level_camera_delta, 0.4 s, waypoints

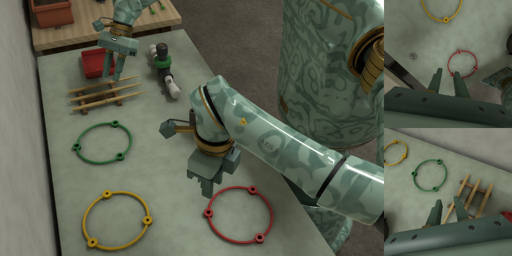R -245 676 889, -27 82 -50, -87 1 49, 28. L 37 589 425, 0 100 0, 50 -1 86, 28. Base. Camera 793, 0 71 70, 100 0 0

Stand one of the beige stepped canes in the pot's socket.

R465536486491555511500 L500500500 B500500500
